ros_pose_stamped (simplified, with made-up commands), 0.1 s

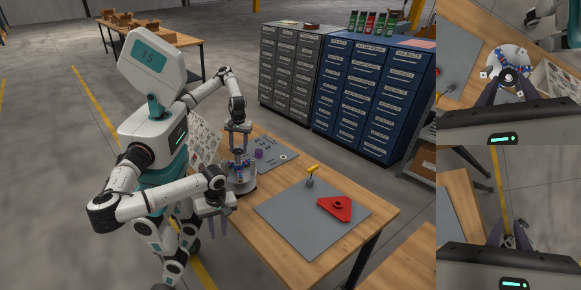R 399 -328 1028, 0 0 -100, -86 -50 0, 30. L 375 175 1036, 0 0 -100, -100 7 0, 57. Base. Camera 579 -878 1789, -24 80 -56, 97 25 -5
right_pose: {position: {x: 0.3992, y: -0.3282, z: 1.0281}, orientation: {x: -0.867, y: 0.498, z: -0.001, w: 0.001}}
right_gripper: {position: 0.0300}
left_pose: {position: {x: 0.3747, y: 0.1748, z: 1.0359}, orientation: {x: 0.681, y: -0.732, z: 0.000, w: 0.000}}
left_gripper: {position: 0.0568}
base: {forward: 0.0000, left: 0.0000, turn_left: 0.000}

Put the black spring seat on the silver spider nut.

right_pose: {position: {x: 0.3993, y: -0.3280, z: 1.0281}, orientation: {x: -0.867, y: 0.498, z: -0.001, w: 0.001}}
left_pose: {position: {x: 0.3745, y: 0.1758, z: 1.0309}, orientation: {x: 0.681, y: -0.732, z: 0.000, w: 0.001}}
left_gripper: {position: 0.0463}
